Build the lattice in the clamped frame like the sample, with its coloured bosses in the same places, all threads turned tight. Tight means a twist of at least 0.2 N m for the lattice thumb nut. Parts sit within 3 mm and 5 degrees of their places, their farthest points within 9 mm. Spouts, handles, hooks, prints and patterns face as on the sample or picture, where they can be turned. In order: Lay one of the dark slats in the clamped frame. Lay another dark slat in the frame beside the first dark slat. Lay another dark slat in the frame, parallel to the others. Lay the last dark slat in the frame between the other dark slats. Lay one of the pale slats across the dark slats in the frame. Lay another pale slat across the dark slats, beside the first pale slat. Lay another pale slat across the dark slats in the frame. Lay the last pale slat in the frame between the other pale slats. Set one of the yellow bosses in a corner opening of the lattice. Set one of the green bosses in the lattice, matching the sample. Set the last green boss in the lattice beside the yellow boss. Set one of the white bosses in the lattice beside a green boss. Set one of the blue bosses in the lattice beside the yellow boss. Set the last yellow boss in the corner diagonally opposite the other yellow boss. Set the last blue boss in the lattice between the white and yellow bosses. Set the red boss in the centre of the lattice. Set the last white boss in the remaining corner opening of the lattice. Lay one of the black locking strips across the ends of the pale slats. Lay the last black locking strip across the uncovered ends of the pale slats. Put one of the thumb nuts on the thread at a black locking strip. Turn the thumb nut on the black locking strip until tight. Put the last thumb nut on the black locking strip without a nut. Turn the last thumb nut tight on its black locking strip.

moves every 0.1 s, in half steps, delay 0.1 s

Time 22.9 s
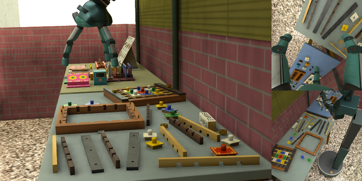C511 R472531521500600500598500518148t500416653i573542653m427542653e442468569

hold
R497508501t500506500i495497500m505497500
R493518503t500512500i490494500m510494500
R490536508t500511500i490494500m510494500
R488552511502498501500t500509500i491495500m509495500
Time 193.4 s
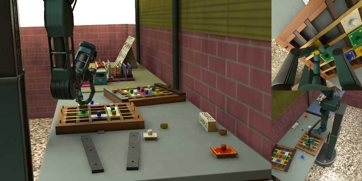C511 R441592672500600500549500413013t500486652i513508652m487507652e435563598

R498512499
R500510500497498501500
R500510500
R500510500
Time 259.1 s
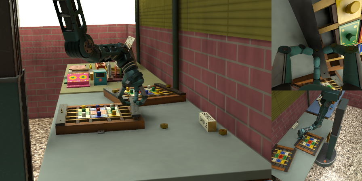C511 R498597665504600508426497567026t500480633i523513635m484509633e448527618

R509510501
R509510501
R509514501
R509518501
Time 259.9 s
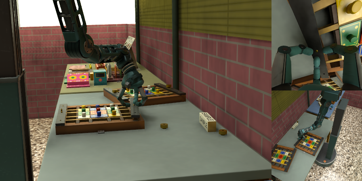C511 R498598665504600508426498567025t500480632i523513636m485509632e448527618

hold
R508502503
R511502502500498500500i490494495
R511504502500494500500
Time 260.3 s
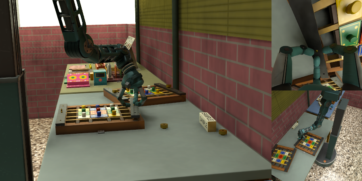C511 R498598665504600508426498567021t500483632i522513636m487507632e448527618

R511504502500492500500
R511502502501492498500
R511502502501494498500
R511504502500494500500
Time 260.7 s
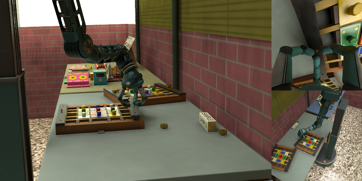C511 R497598665504600508423498563021t500483632i522513636m487507632e448528617

R511504502500494500500
hold
R512502501501496498500
R512502501501494498500
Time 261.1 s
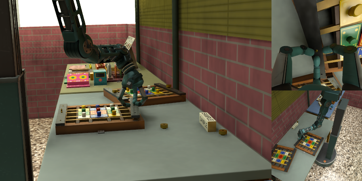C511 R497598666503600508421498561021t500483632i522513636m487507632e448528617

R512504501500494500500
R512504501500494500500
R512504501501494498500
hold
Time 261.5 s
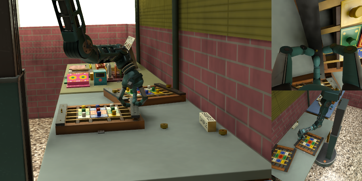C511 R497598666503600508419498558021t500484632i522513636m487507632e447528617

hold
R507500500500500500500t500498502i491495495m499500501
R513498499t500493505i497498500m493504505
R516496498500504500500t500485509i506503505m485509510
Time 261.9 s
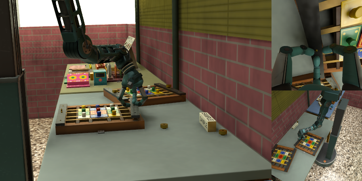C511 R497598666503600508419498558023t500483633i523513637m486508633e447528617

R514494497499508502500t500483509i510505506m482510510
R511496495496516502500t500483507i509505505
R507498493494522501500i507504503m491505504
R506498494493528503500t500497501i503502501m493504503
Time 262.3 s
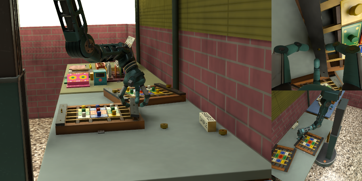C511 R500597665503600505426498567056t500463642i533519643m470517642e449527619

R504496493495530504500i500500499
R504496493495530504500
R504494493494528501500m501500499
R503496495496520502500t500499500m502499499
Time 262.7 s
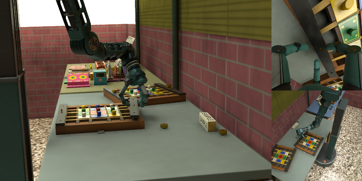C511 R501596663502600501443500582059t500464643i532519643m466520644e453525624

R504500498499512502500
R501500498
hold
hold
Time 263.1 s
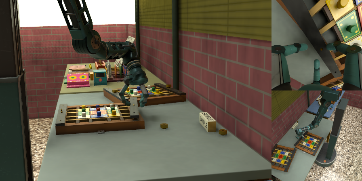C511 R501595663501600501447500585058t500463643i532519642m467519643e454524625

hold
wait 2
R496502502501502503500
R491506503
R493508503
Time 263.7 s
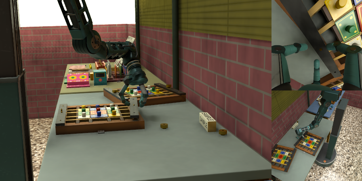C511 R500596663500600501448499585058t500463643i532519642m467519643e454524625

R496512502t500502499i498499499m502499498
R499514502t500503500i496498499m504498499
R500514500t500501499i498499497m502499497
R500512500t500503495i497498495m503498495
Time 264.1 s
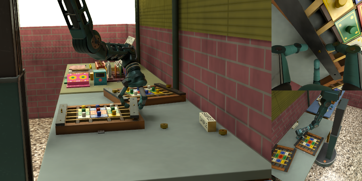C511 R499599663500600501448499585053t500465642i530517641m470517642e454524626

R500508500t500502499i498499499m502499499
R500504500t500505499i494496498m506497498
Rt500506499i491495497m509495497
hold
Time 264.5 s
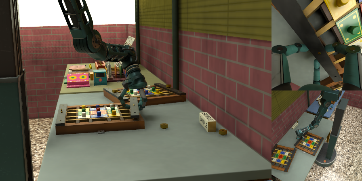C511 R499600664500600501448499585046t500469640i528516639m474515639e455524626

Rt500504497i491495495m507496496
hold
hold
hold
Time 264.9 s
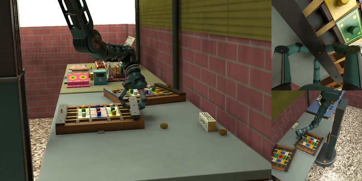C511 R499600664500600501448499585043t500471638i528516639m476514637e455524626

hold
R500496500500498500500
R500494500500494500500
R498496499499486502500
R497498501500482500500
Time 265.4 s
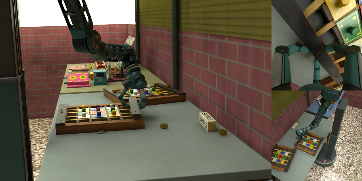C511 R499599663499600500444499583043t500471638i528516639m476514637e454524625

hold
R500500500500496500500
hold
hold
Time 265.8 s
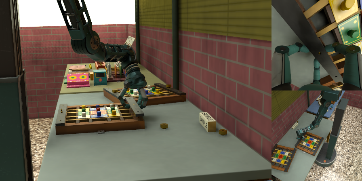C511 R499599664499600501439499579043t500471638i528516639m476514637e453525624

hold
R500504500
R500508500
R500510500
R500510500
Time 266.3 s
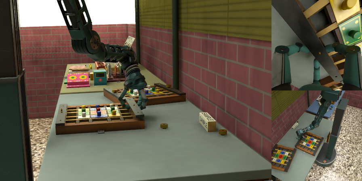C511 R499601664500600501439499579043t500471638i528516639m476514637e454524625

R500508500
R500508500
R500508500
R500508500
